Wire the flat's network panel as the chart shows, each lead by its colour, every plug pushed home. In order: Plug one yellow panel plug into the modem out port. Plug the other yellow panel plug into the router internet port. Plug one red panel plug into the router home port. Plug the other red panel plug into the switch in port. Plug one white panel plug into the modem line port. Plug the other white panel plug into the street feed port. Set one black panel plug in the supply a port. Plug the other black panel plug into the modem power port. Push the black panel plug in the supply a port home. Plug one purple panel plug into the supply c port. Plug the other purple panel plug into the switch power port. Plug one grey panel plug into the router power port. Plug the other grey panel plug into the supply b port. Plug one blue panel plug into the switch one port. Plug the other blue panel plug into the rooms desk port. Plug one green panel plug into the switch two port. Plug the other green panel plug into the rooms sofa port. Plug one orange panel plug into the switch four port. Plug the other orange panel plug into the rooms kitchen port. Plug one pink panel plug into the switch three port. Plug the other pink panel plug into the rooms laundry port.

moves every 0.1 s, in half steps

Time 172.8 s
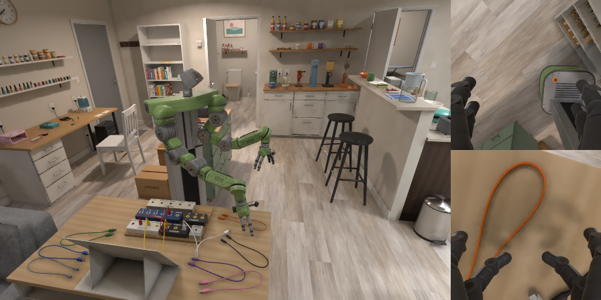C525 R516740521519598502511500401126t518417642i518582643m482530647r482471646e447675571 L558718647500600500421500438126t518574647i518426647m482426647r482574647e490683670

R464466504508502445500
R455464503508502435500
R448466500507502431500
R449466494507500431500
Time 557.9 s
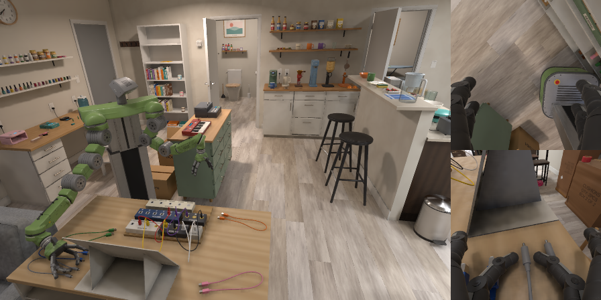C525 R309740459581547463459500409126t518417643i518582643m482518647r482482646e273685553 L445730657500600500420500440126t518574647i518426647m482426647r482574647e377695680

R500508503
hold
Rr500499501
Rr500498502
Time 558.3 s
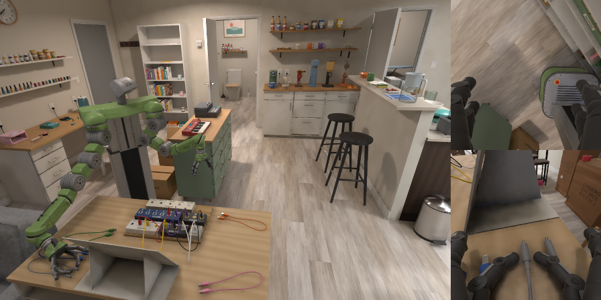C525 R309742459580547463459500409126t518417643i518582643m482518647r482482646e272685553 L445730657500600500420500440126t518574647i518426647m482426647r482574647e377695680

hold
hold
R500498503r500499500
Rr500500499
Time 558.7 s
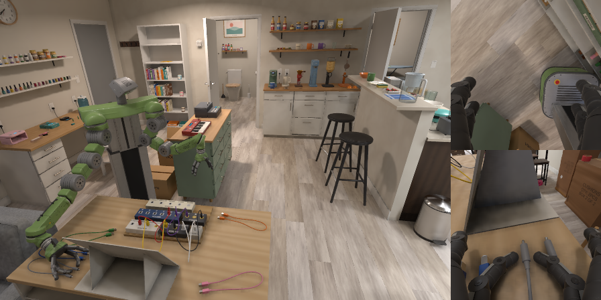C525 R309741458580547463459499409126t518417643i518582643m482518647r482481648e272685553 L445730657500600500420500440126t518574647i518426647m482426647r482574647e377695680

Rr500500497
Rr500501497
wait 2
Rr500499502
Rm500491500r500506502
Rm500488499r500508502
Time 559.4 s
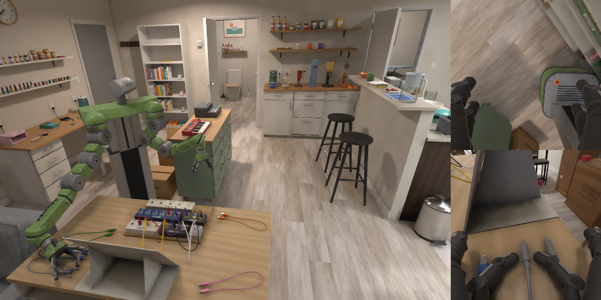C525 R309742458580547463459500409126t518417643i518582643m482516647r482483646e272685553 L445730657500600500420500440126t518574647i518426647m482426647r482574647e377695680

Rm500486498r500506501
Rm500486497r500504500
Rm500484494r500507498
R502500503m500483492r500510496
